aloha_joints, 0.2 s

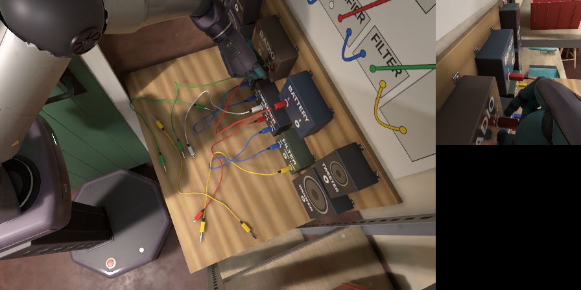R joints -9 53 23 79 101 -72 -2, 688 86 287, 65 -9 -76, -14 -99 0, 10, tips 12 30 124, 15 67 125, 6 44 67, -10 41 59, -22 41 53. Torso joints 839. Base. Camera 404 -234 892, 15 27 -95, 92 -38 4
[-0.166, 0.922, 0.396, 1.371, 1.759, -1.255, -0.027, 0.11, 0.012, 0.030, 0.124, 0.015, 0.067, 0.125, 0.006, 0.044, 0.067, -0.010, 0.041, 0.059, -0.022, 0.041, 0.053, 0.839, 0.000, 0.000, 0.000]

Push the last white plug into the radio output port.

[-0.165, 0.917, 0.397, 1.376, 1.759, -1.255, -0.026, 0.11, 0.014, 0.029, 0.124, 0.015, 0.065, 0.125, 0.006, 0.043, 0.072, -0.010, 0.041, 0.063, -0.021, 0.039, 0.056, 0.839, 0.000, 0.000, 0.000]
